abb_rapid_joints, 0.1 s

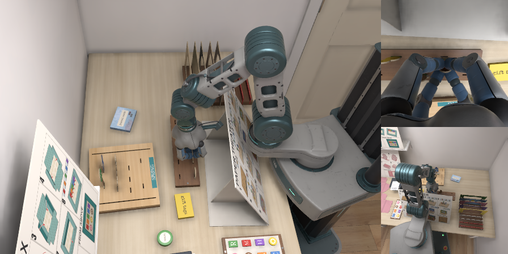R joints 24 2 9 138 2 43 -53, 404 -168 875, -16 5 -99, 88 45 -12, 4, tips 0 -11 157, 12 0 156, 0 12 156, -11 0 157. Torso joints 589. Base. Camera 776 471 2017, -29 -52 -80, -91 40 7
MoveAbsJ [23.8,1.8,8.9,138.3,1.7,42.5,-53.4], vmax, fine, tool0;
g_MoveTo 4.1;
Set_thumb [0.0,-11.4,156.6];
Set_index [11.6,0.0,156.2];
Set_middle [0.0,11.7,155.9];
Set_ring [-11.3,0.0,156.9];
Set_torso [588.5];
Set_base [0.0,0.0,0.0];

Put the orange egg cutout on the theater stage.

MoveAbsJ [22.1,1.5,11.2,132.4,1.4,46.2,-51.3], vmax, fine, tool0;
g_MoveTo 0.0;
Set_thumb [0.0,2.3,149.1];
Set_index [-8.0,0.0,144.1];
Set_middle [0.0,-7.4,144.9];
Set_ring [10.4,0.0,144.0];
